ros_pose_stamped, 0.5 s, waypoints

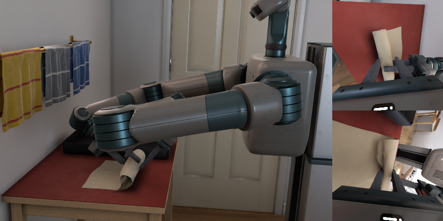R 508 -25 43, -81 14 -57, -57 0 82, 29. L 495 19 76, 56 -21 -80, 82 0 57, 54. Base. Camera 272 1220 539, 10 -97 -23, -99 -11 3
right_pose: {position: {x: 0.5080, y: -0.0253, z: 0.0428}, orientation: {x: 0.603, y: -0.648, z: -0.371, w: 0.281}}
right_gripper: {position: 0.0285}
left_pose: {position: {x: 0.4953, y: 0.0188, z: 0.0759}, orientation: {x: 0.694, y: 0.648, z: 0.141, w: 0.281}}
left_gripper: {position: 0.0541}
base: {forward: 0.0000, left: 0.0000, turn_left: 0.000}

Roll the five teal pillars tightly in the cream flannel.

right_pose: {position: {x: 0.5081, y: -0.0254, z: 0.0432}, orientation: {x: 0.603, y: -0.648, z: -0.371, w: 0.281}}
right_gripper: {position: 0.0264}
left_pose: {position: {x: 0.5009, y: 0.0171, z: 0.0679}, orientation: {x: 0.694, y: 0.648, z: 0.142, w: 0.281}}
base: {forward: 0.0002, left: -0.0001, turn_left: 0.000}
